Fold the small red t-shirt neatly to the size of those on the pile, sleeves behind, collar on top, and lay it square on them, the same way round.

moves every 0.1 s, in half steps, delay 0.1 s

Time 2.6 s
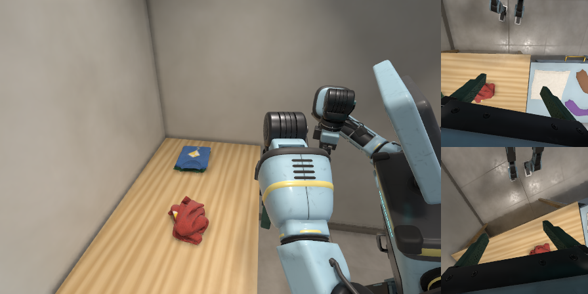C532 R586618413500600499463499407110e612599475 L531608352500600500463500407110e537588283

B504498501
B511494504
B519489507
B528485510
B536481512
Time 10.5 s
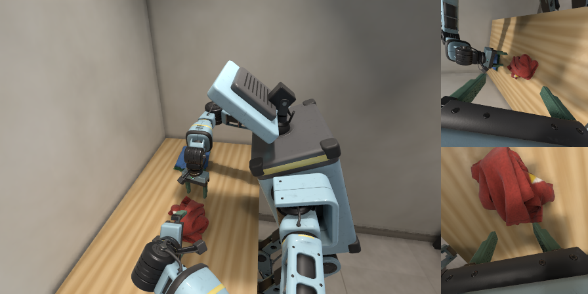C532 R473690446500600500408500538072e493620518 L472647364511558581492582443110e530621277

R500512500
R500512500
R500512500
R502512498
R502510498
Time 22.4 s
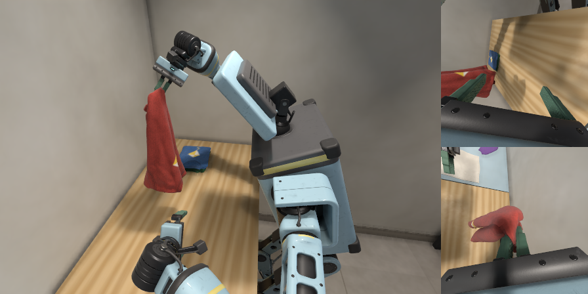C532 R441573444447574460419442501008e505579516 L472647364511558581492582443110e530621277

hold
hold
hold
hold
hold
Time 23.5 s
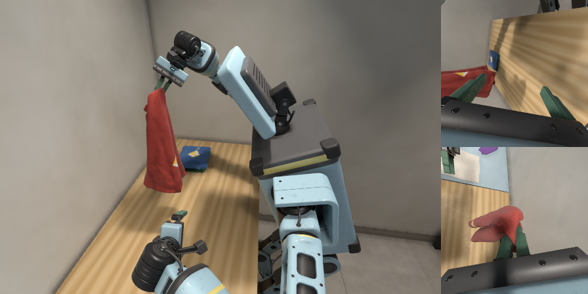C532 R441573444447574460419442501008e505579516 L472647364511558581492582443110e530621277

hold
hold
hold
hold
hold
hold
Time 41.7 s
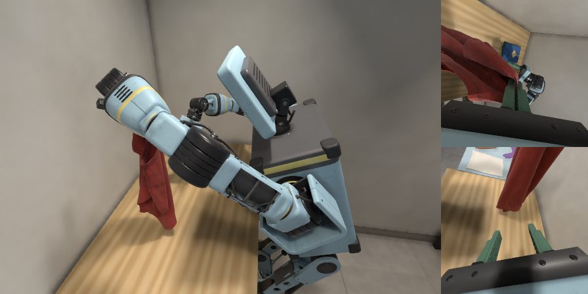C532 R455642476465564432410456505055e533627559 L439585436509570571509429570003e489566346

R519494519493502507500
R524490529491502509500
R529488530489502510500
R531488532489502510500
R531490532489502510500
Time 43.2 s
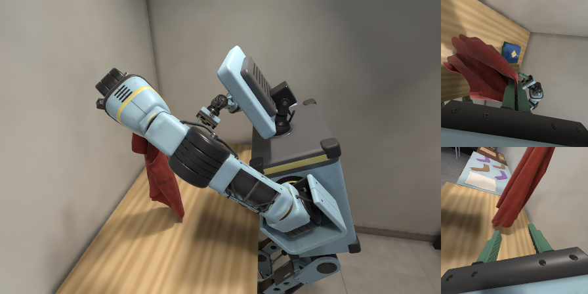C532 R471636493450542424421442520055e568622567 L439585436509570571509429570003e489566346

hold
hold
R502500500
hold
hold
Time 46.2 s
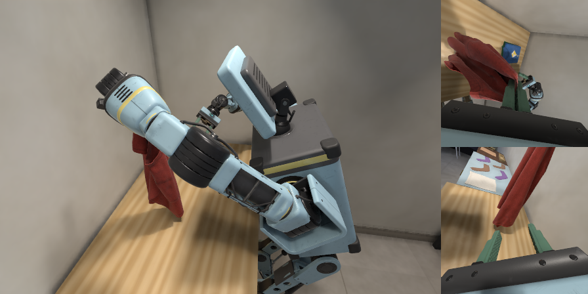C532 R472636493450542424421442519055e568622567 L439585436509570571509429570003e489566346

hold
hold
hold
hold
hold
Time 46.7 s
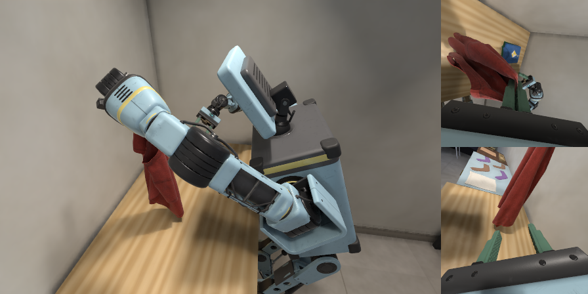C532 R472636493450542424421442519055e568622567 L439585436509570571509429570003e489566346

hold
hold
hold
hold
hold
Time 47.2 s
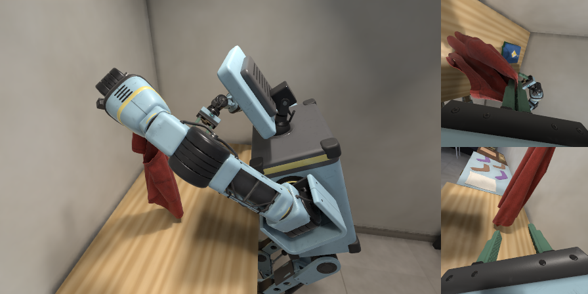C532 R472636493450542424421442519055e568622567 L439585436509570571509429570003e489566346

hold
hold
hold
hold
hold
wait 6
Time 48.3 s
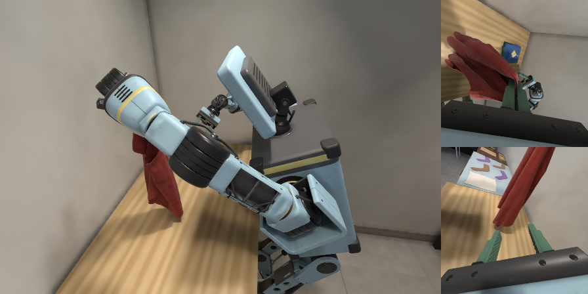C532 R472636493450542424421442519055e568622567 L439585436509570571509429570003e489566346

hold
hold
hold
R497500494500502498495 L496498499496498503500
R492500487497504496500 L489498496493494507500e505496503
R489498481493508495500 L485498492490488512500e506494501
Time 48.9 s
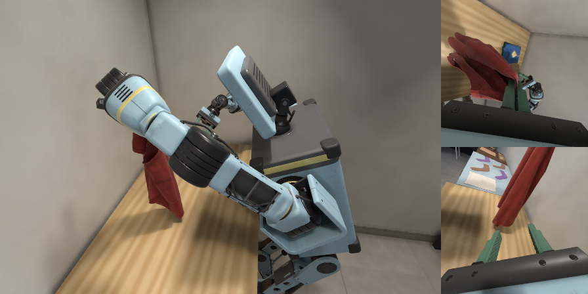C532 R471636492450542424421443520050e567623567 L438585435508572569510430571003e489566347

R487500478493510493500 L480496491486484514500e506492501
R486498476493512493500 L480494491484484515500e507492505
R484498476493512493500 L480494491484484515500e507490507
R484500476493512491500 L478498491484484516500e507492507
R484498476493510493500 L478494491486484516500e507492507
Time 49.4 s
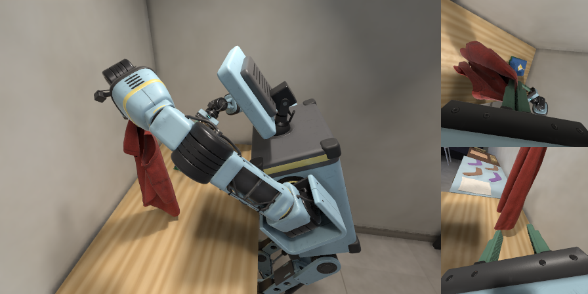C532 R467635486445540426420450532050e561625566 L433584433488580559507441581003e491564348

R486500476493510493500 L480496489486484514500e505494509
R484498476493512493500 L480494489484484515500e505494509
R484496476493512493500 L480494489484484516500e504494512
R484498476493512493500 L480494489484486516500e504494512
R484500476493512491500 L480496489484486515500e502496514
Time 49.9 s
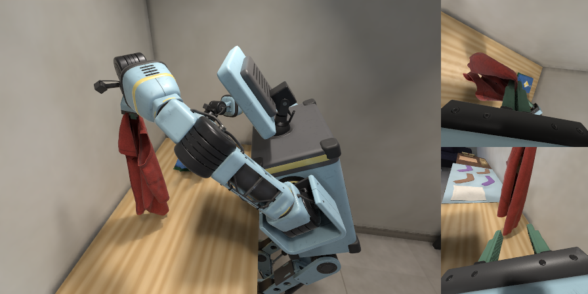C532 R463635479441539430420458543050e554626565 L427583430469584544503454589003e492562350

R484498476493512493500 L480492489486484514500e502496514
R486500476493512493500 L480496489486484514500e500498514
R486498476493512493500 L480494489484484516500e500498516
R484498476493512493500 L480492489484484516500e501498518
R484500476491510491500 L480494489484484515500e499500518
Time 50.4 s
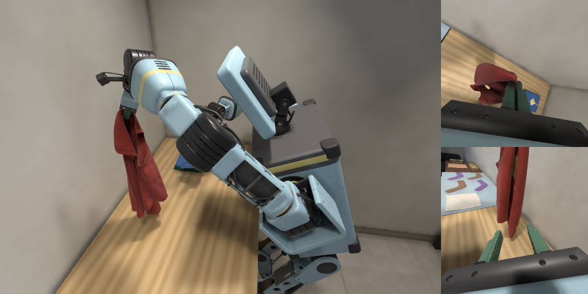C532 R459634472436539434423467555050e545628563 L421581427451583527495467594003e492562354

R484498476491510493500 L482492489484484515500e497502519
R484498476493512493500 L482492489484484516500e497504519
R486500476493512493500 L480494489486484516500e497504519
R486498476493512493500 L482492489486484514500e495504521
R486498476493512493500 L482490489484484515500e495506523
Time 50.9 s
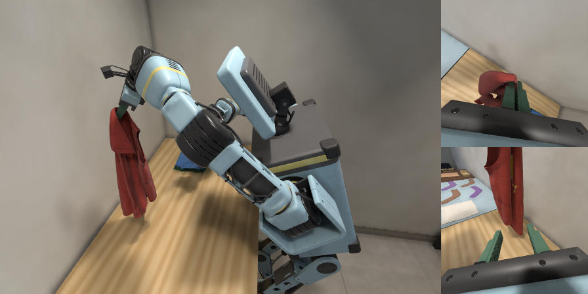C532 R455634466432539437427477564050e536630559 L416579424437577507485478596003e491563360

R485500478493512493500 L482492489484484516500e493508521
R485500478493510491500 L482492489484484516500e493508523
R484498476493510493500 L482490487484484515500
R486498476493512493500 L482492489484484515500
R486498476493512493500 L484490488484484516500
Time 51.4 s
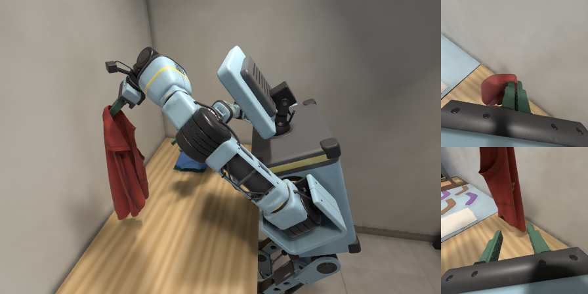C532 R451634459429539442433486573050e526633554 L411577420428568486472490596003e490564366

R486498476491512493500 L484488488484484516500
R486500476491510493500 L484488486486484516500
R486500476493510493500e468502478 L484490488486484514500
R487500478493512493500 L484490488486484514500
R489500481495510495500 L489492492488488512500
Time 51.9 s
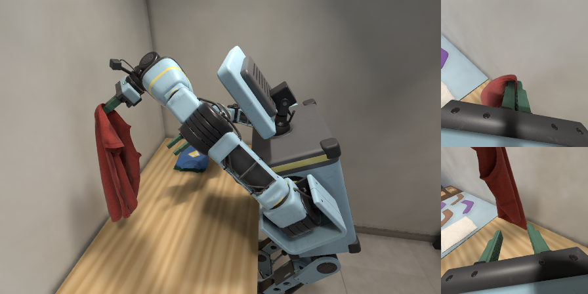C532 R447634452426540447440496580050e517634548 L407574417422554467459497591003e491565374

R492498487495506495500 L493494495489492510500
R495498493 L497496496
L500498500498498502500
L500500500
hold
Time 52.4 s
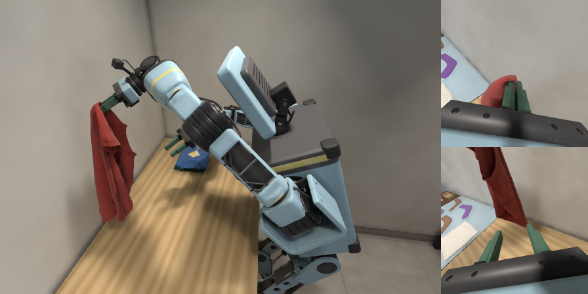C532 R445633450425541448444501583050e515635545 L405573416421547460454500589003e492565377

hold
hold
L500500498
hold
hold
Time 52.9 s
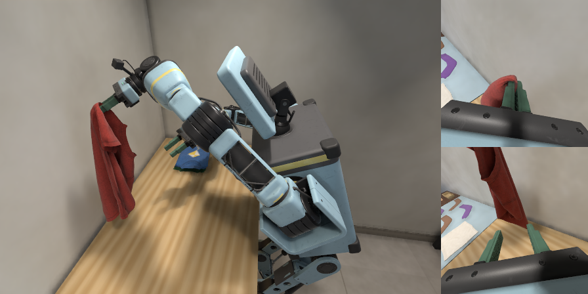C532 R445634450425541448444500583050e515635546 L405574416421547460454500589003e492565376

hold
L500500500
hold
hold
hold
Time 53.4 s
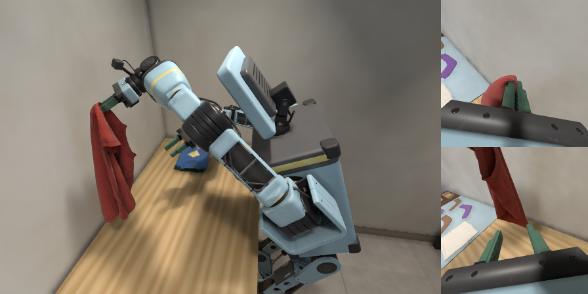C532 R445634450425541448444500583050e515635546 L405574416421547460454500589003e492565376

hold
hold
hold
hold
hold
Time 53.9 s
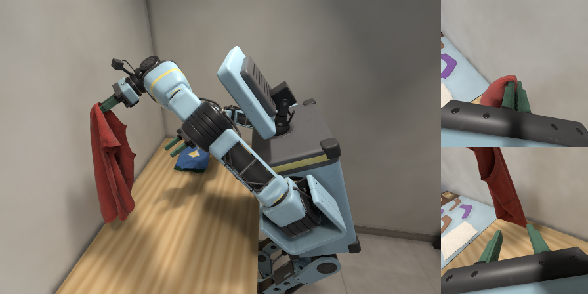C532 R445634450425541448444500583050e515635546 L405574416421547460454500589003e492565376

hold
hold
hold
hold
hold
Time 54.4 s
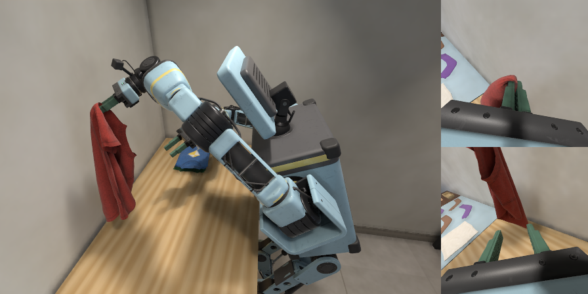C532 R445634450425541448444500583050e515635546 L405574416421547460454500589003e492565376

hold
hold
hold
hold
hold
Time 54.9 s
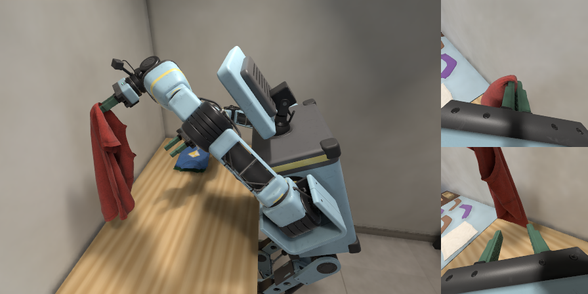C532 R445634450425541448444500583050e515635546 L405574416421547460454500589003e492565376

hold
hold
hold
hold
hold
hold
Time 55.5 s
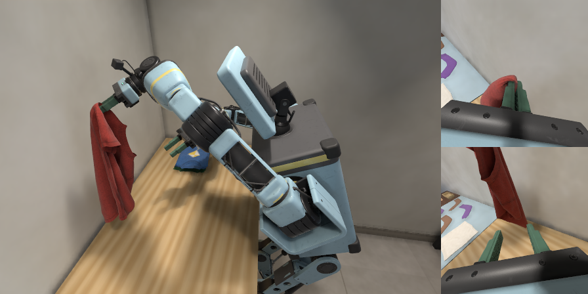C532 R445634450425541448444500583050e515635546 L405574416421547460454500589003e492565376

hold
hold
hold
R495500491500504500503
R487500480502508500500
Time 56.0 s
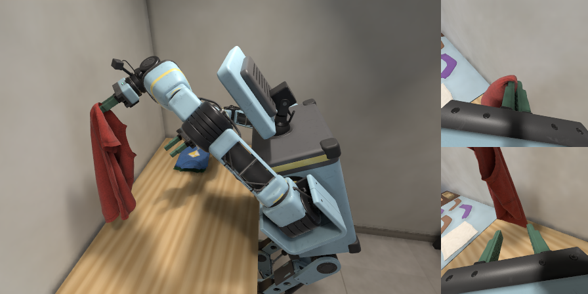C532 R445634450425541449444500583050e514635545 L405574416421547460454500589003e492565376

R477500467502512498500
R470500460500516498500
R469500456500518500500
R469500456502518500500
R469500456502516498500
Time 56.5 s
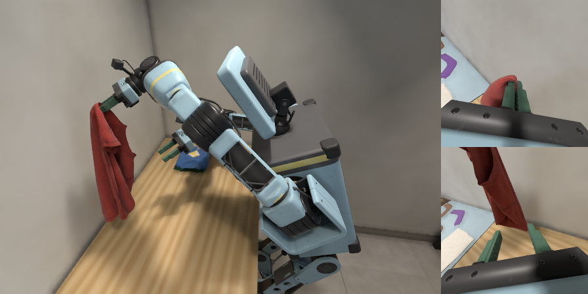C532 R438634440419542459455500589053e501636530 L405574416421547460454500589003e492565376

R469498458500516498500e458488437
R471500458500518498500
R471500458502518498500
R471500456502516498500 L500498500
R471500458502516498500
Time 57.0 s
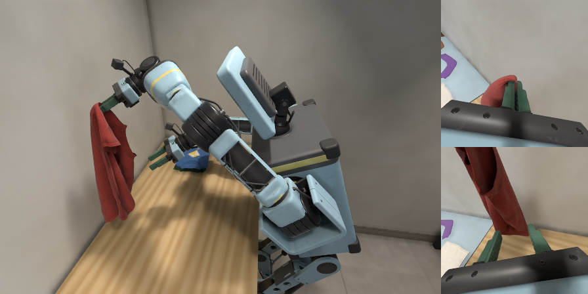C532 R430633428415544473470500595053e491634512 L405574416421547460454500589003e492565376

R477500465500514500500
R484500476500510500500
R492500489
hold
hold
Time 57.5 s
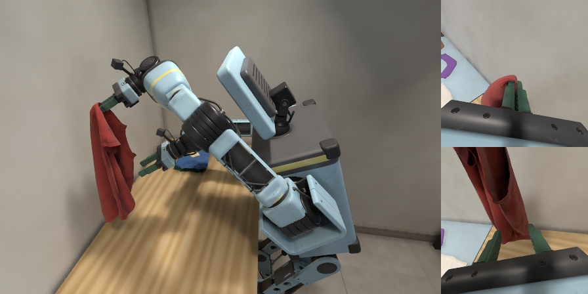C532 R425633422413545481479500598053e488632503 L405574416421547460454500589003e492565376

hold
hold
R494504499
R485508496
R477514493
R473516494
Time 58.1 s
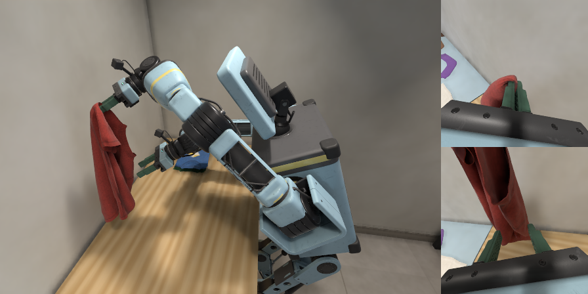C532 R422635421413545481479500598053e488633502 L405574416421547460454500589003e492565376

R471516492
R469514493
R469514493
R471514494
R477514495
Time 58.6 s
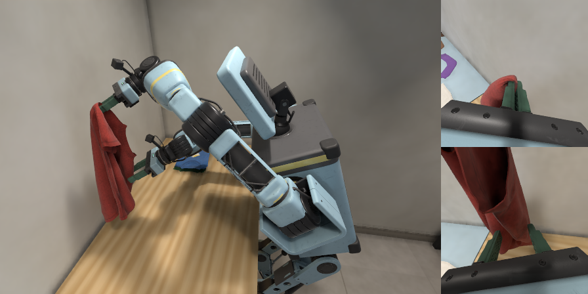C532 R414639419413545481479500598053e487635498 L405574416421547460454500589003e492565376

R483510496
R491504497
hold
hold
hold
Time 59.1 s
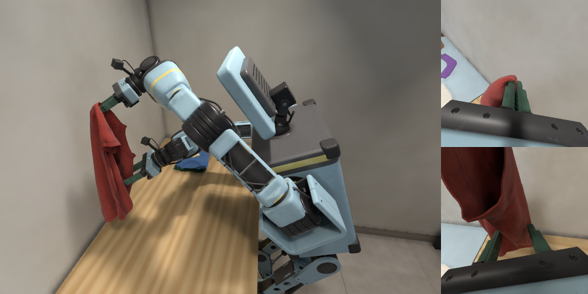C532 R412641418413545481479500598053e487635497 L405574416421547460454500589003e492565376

hold
hold
hold
hold
R500500500500500500490
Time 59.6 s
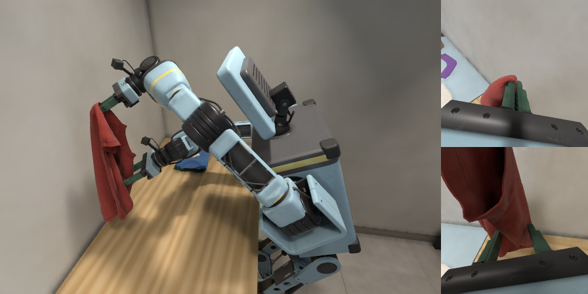C532 R412641418413545481479500598053e487635497 L405574416421547460454500589003e492565376

R500500500500500500490
R500500500500500500490
R500500500500500500490
R500500500500500500490
R500500500500500500490
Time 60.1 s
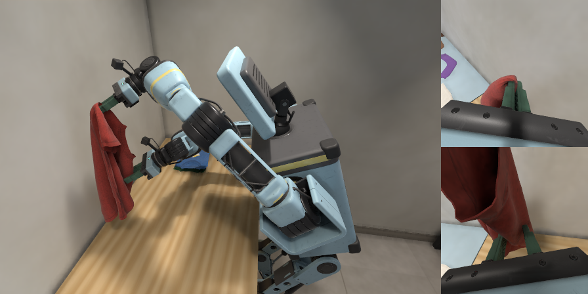C532 R412641418413545481479500598032e487635497 L405574416421547460454500589003e492565376

R500500500500500500490
R500500500500500500490
R500500500500500500490
R500500500500500500494
R500500500500500500494
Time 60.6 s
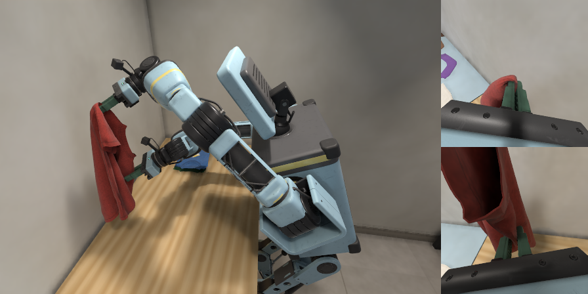C532 R412641418413545481479500598004e487635497 L405574416421547460454500589003e492565376

hold
hold
hold
hold
hold
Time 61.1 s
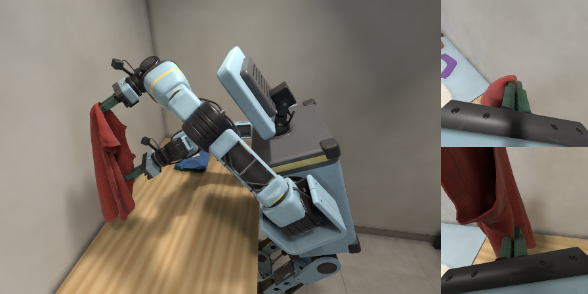C532 R412641418413545481479500598003e487635497 L405574416421547460454500589003e492565376

hold
hold
hold
hold
hold
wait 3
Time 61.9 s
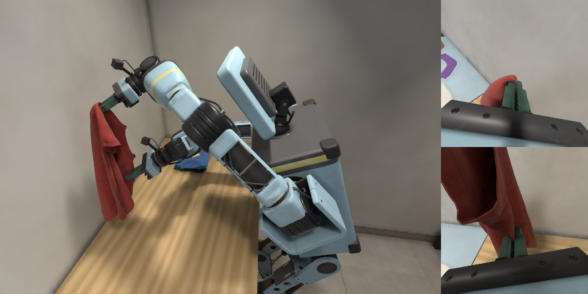C532 R412641418413545481479500598003e487635497 L405574416421547460454500589003e492565376

hold
hold
hold
hold
hold
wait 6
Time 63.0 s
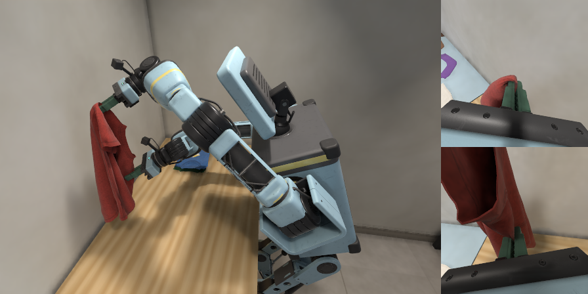C532 R412641418413545481479500598003e487635497 L405574416421547460454500589003e492565376

hold
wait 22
R507498507504498497500 L505500495504498497500
R515496516508494497500 L510500488510496497500
R522492525514488496500e505478536 L516500484516492496500
R527492534517484493500 L519502479519490495500
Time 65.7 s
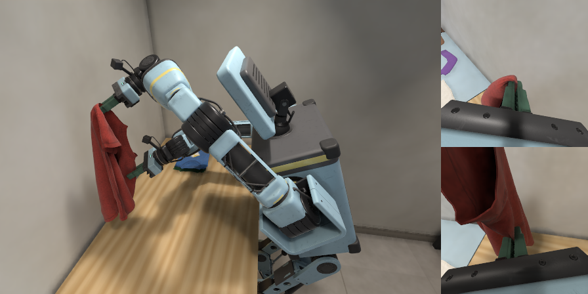C532 R414640421415548480474495596003e488633502 L407574414424551460452495587003e492564374

R528490538517484491500 L521502477521490493500
R528490536519484491500 L523504476521490493500
R527486534519484493500 L523504478519488493500
R530486536519484493500 L523506478519488493500
R530484536517486493500 L523508480521490493500
